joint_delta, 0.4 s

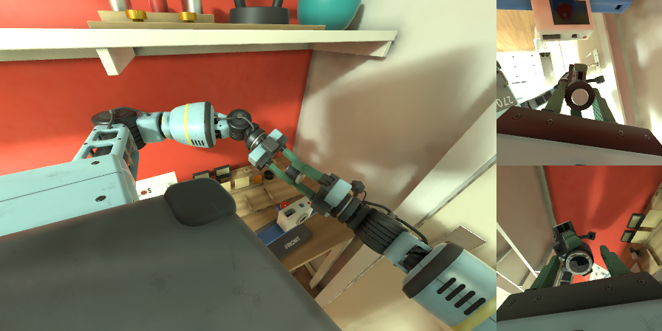R joints 90 6 -92 84 22 21 -53, 419 244 322, -10 99 13, 27 15 -95, 76. L joints 98 83 -85 116 -33 47 -95, 421 247 321, 21 -89 -40, 92 4 40, 45. Torso joints 482. Base. Head 51 39. Camera 113 67 616, 49 61 -63, 78 -63 0

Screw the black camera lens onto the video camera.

R500500500500500501500459 L500500500500500500500490
